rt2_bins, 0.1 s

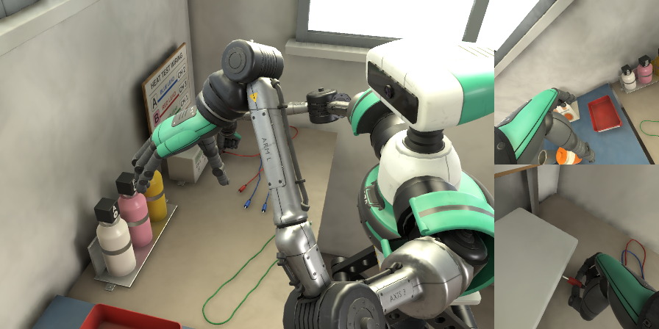R 510 -614 23, 22 15 -96, -22 -95 -21, 2, tips 18 34 106, 18 57 108, 6 45 63, -10 43 56, -22 42 51. L 462 205 568, 0 0 -100, -100 0 0, 96, tips 15 12 123, 21 -106 124, 4 -106 125, -13 -107 122, -28 -104 102. Base. Camera 338 723 989, 4 -80 -60, -100 -5 0

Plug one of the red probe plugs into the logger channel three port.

0 128 128 128 128 128 128 255 128 127 128 128 129 129 128 128 128 128 128 128 128 128 128 128 128 128 128 128 128 0 128 128 128 128 128 128 128 128 128 128 128 128 128 128 128 128 128 128
